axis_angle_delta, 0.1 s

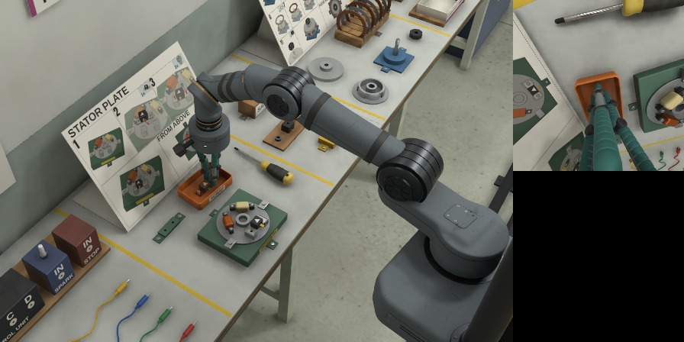R 710 59 23, 1 0 -100, -84 -54 -1, 12. Base. Camera -126 826 1274, 45 -51 -73, -74 -67 1

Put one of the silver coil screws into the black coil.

position: 0.0 0.0 0.0; gripper: 0.8
